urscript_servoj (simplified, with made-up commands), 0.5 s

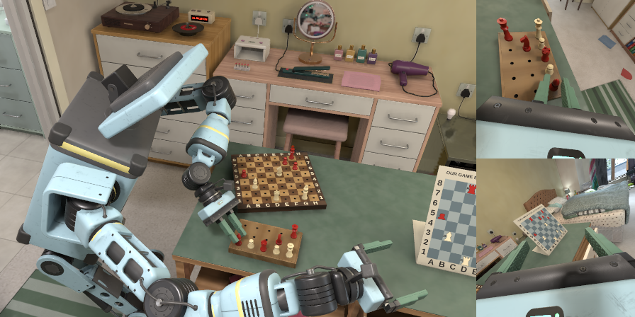R joints 100 46 -37 54 -81 38 -32, 786 -454 1170, 93 35 -8, 34 -93 -15, 110. L joints 135 -5 -108 107 -137 57 96, 449 -199 980, 60 -52 -61, -66 -75 1, 23. Torso joints 398. Base. Camera 431 -981 1848, 1 80 -60, 100 0 2
right: servoj([1.7513, 0.7978, -0.6404, 0.9482, -1.4217, 0.6566, -0.5548])
right: rq_move(0)
left: servoj([2.3607, -0.0949, -1.8775, 1.8659, -2.3834, 1.0024, 1.6748])
left: rq_move(202)
set_torso([0.398])
set_base([0.000, 0.000, 0.0000])

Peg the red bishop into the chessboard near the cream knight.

right: servoj([1.7496, 0.7971, -0.6401, 0.9477, -1.4210, 0.6562, -0.5560])
left: servoj([2.3622, -0.0982, -1.8788, 1.8624, -2.3760, 1.0043, 1.6672])
left: rq_move(255)
